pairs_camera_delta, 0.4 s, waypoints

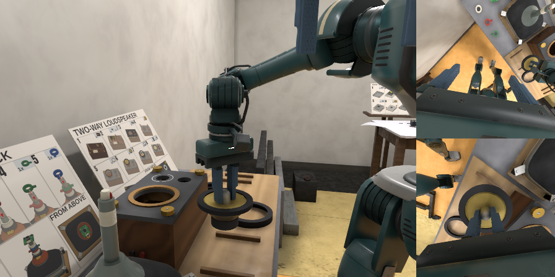R 35 117 615, 1 97 23, -86 12 -49, 21. L 131 -93 271, 1 97 23, -38 -21 90, 110. Base. Camera 417, -1 -97 -23

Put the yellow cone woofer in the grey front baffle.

R: position x=-69 y=-66 z=+10 rotation rx=+0.0 ry=-0.3 rz=-0.1 grip=-21 | L: position x=+0 y=+0 z=+0 | base forward=+0 left=+0 turn_left=+0.0
